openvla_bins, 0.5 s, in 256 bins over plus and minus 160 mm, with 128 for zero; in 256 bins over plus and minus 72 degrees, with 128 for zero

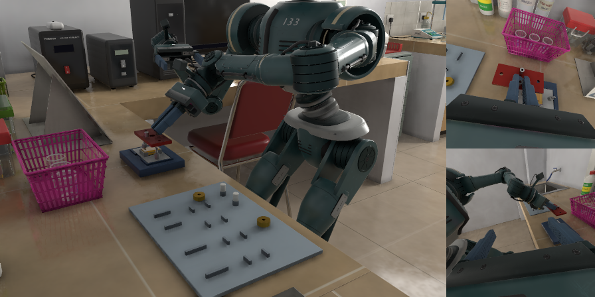R -113 -246 1217, 42 50 -76, -90 14 -41, 110. L -152 -50 983, -67 73 -16, -52 -30 80, 9. Base. Camera 421, -1 -93 -36

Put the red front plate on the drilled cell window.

128 128 128 128 128 128 255 116 128 180 127 128 129 1 128 128 128
